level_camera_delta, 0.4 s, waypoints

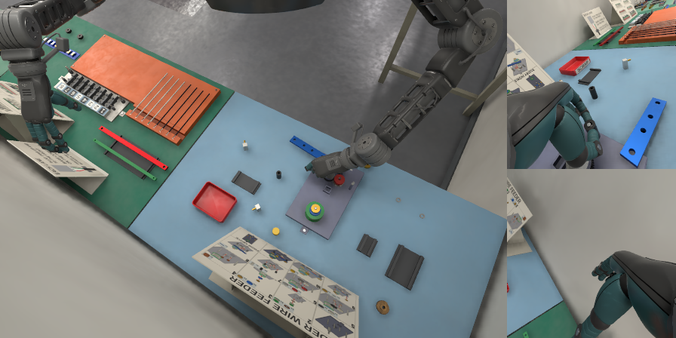R -507 563 379, 0 100 0, -6 0 -100, 96, tips 15 -12 123, 21 106 124, 4 106 125, -13 107 122. L 129 917 404, -12 96 26, 96 4 29, 5, tips 19 -32 107, 18 -59 108, 6 -45 62, -10 -43 56. Base. Camera 974, -9 91 40, 100 10 0

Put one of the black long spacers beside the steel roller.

L500511500500500500495t500492495i502511494m500500500r500500500 B500500500
